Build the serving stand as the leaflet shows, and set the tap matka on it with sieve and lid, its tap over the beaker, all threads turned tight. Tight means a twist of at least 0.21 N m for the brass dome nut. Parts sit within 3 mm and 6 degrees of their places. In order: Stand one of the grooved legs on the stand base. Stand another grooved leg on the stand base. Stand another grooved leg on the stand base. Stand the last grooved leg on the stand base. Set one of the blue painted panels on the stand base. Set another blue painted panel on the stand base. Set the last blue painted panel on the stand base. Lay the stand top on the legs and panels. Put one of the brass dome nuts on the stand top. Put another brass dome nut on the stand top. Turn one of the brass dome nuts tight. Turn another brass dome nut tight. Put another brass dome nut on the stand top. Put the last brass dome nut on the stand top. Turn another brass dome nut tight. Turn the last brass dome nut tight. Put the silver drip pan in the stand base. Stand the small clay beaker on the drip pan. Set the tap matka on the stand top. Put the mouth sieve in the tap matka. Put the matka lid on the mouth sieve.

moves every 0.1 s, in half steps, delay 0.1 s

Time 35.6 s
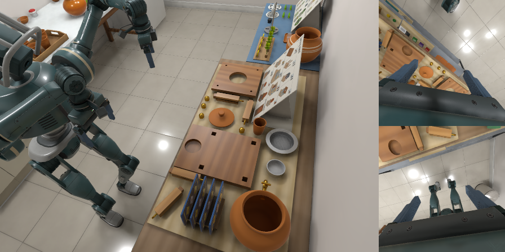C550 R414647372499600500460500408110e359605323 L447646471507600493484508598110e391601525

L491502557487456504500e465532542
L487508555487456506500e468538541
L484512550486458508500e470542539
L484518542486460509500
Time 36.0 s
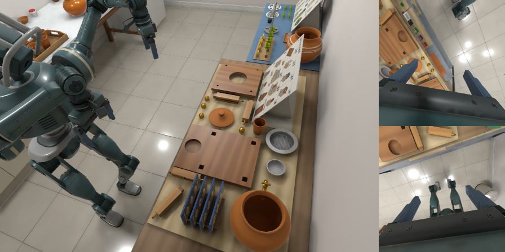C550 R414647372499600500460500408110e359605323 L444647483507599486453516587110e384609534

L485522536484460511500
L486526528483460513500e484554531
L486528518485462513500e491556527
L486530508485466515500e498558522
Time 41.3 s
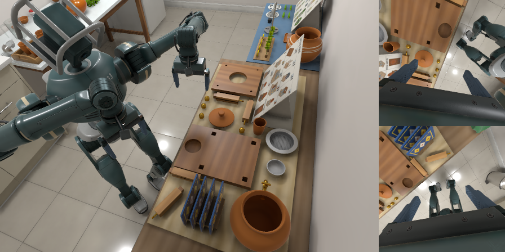C550 R441647356499600500427500431110e370605333 L491656428500600500403500526110e497627500

B518521472
B514516478
B510511485
B505507491
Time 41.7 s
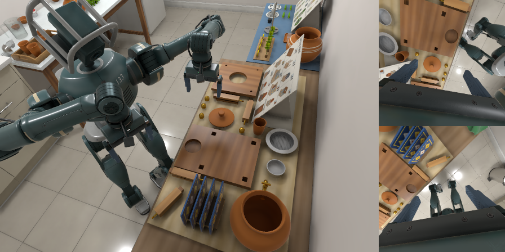C550 R445647352499600500422499437110e373605335 L501656420500600500406500533110e514627490

hold
hold
hold
hold
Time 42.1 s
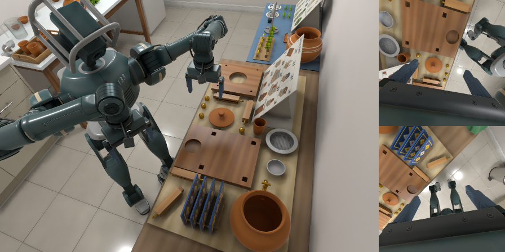C550 R445647352499600500422500438110e373605335 L502655419500600500406500534110e517627488

hold
hold
hold
R505522497500510500460
R511550496500522500460
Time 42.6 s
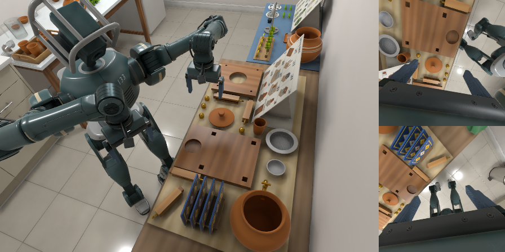C550 R446647352500600500421500439110e373605335 L502656419500600500406500534110e516627488

R518578493500538500460
R522598490500552500460
R524612490500564500460e522524492
R527616489500572500464e527524495
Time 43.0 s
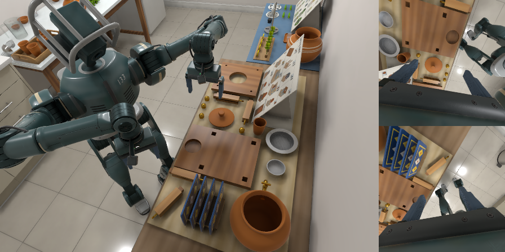C550 R450666350499600500406499467077e376609333 L502656419500600500406500534110e517627488

R527618489500576498500e532530494
R527618489500578498500
R527618489500576500500
R527618489500574500500
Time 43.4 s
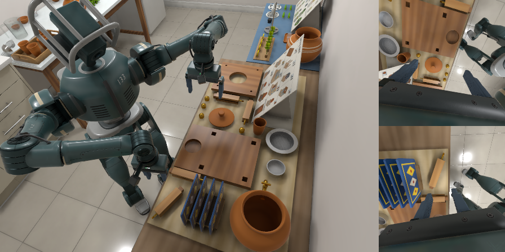C550 R455691348499600500403499523046e383616332 L502655419500600500406500534110e517627488

R524610490498566498500
R522600490498556498500e539538508
R516578493500540498500e531534506
R511552496500524500500
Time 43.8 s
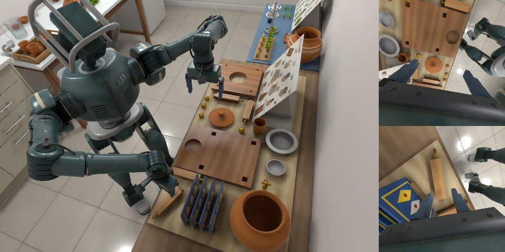C550 R460714346500600500423500563046e393626332 L502656419500600500406500534110e517627488

R507524497500512500500
R502506498
R500500500
hold
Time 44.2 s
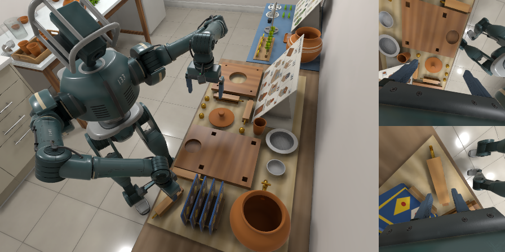C550 R461719345500600500428500569046e395630333 L502656419500600500406500534110e517627488

R500504500
R500520500
R502540500
R502548500
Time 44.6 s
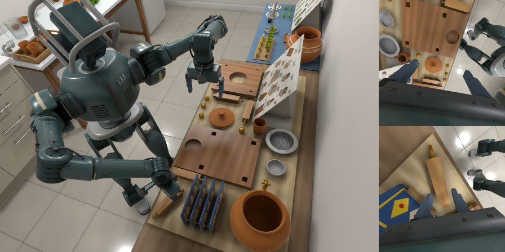C550 R461722346500600500428500569046e396631333 L502656419500600500406500534110e517627488

R502546500
R500538500
R500530500
R500516500
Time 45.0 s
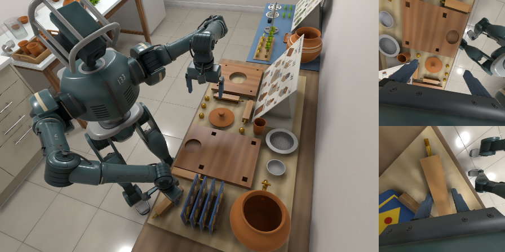C550 R461732346500600500428500569046e398637333 L502656419500600500406500534110e517627488

R500506500500500500460
R500500500500500500460
R500498500500500500460
R500498500500500500467
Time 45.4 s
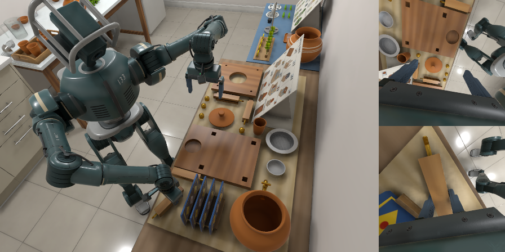C550 R461733346500600500428500569032e399638333 L502656419500600500406500534110e517627488

R500494498
R500476498
R500454500500502500500
R501436504507514497500
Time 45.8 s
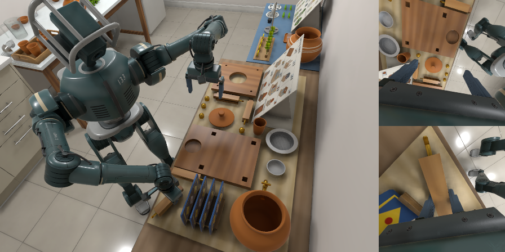C550 R461730345500600500428500569032e398637333 L502656419500600500406500534110e517627488

R503430507517530495500
R503434507527546495500e464476485
R504440509535558497500e463488483
R506442511539562499500
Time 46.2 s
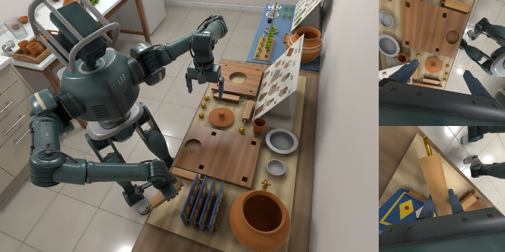C550 R462716347505599514448490585032e392631331 L502656419500600500406500534110e517627488

R506446511542562504500
R506450511543560508500
R508452514542558512500
R509452514544556515500
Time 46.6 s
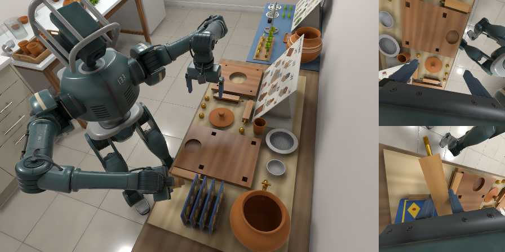C550 R463704349513591540492461592032e385631327 L502656419500600500406500534110e517627488

R511452514545554519500
R511454516548552524500
R513454517548550526500
R515454519550546528500e498508498
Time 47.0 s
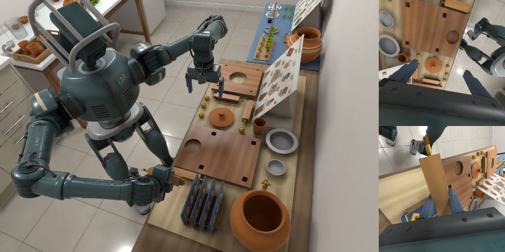C550 R466694353521576562534435568032e381634325 L502656419500600500406500534110e517627488

R518456522551544530500 L498500498500500500460
R522460525552540535500 L493496482500500500460
R523464527552536537500 L487492463500500500460
R529472530554532539500 L479488439500500500460
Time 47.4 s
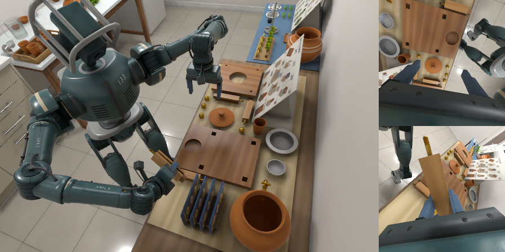C550 R470684358528555579566430525032e381637324 L501655417500600500406500534095e517627486

R532478533555528541500 L475486422500500500460
R534480535555524543500 L469482408500500500466
R534482535554520545500 L466480402e486456406
R536484536556516546500 L465480399e478458404
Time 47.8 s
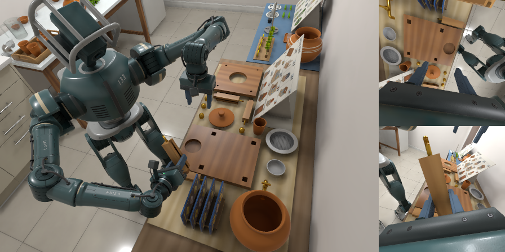C550 R477680365532530590587453485032e386643325 L495651399500600500406500534059e517619470

R538484536554512545500 L466480402
R536484536549508540500 L471482409
R531486530541504532500 L475484420
R519492518523500519500 L479488441
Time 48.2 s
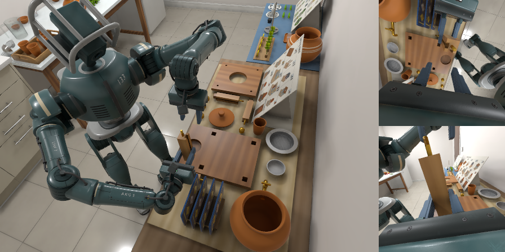C550 R485676373534504594594492466032e394651329 L488647378500600501406500534048e511612450

R507498507507500507500 L486492458
L494496480
R498500500
Re500492500 L500500500
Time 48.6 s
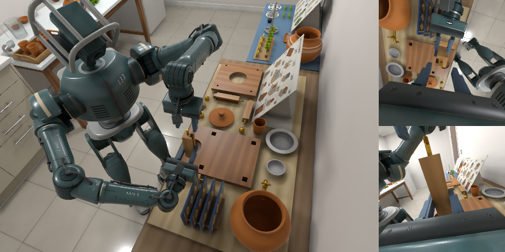C550 R486676374534500594594500466032e396653331 L486646371500600500406500534048e507610440

hold
hold
R500500500 L501516496500500498500
L501534494501502496500
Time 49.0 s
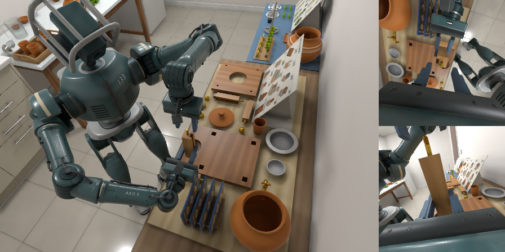C550 R486676374534500594594500466032e396652331 L486646371500600500406500534048e507610440

L501556496
L500568500
L500562502e513520507
L500548500
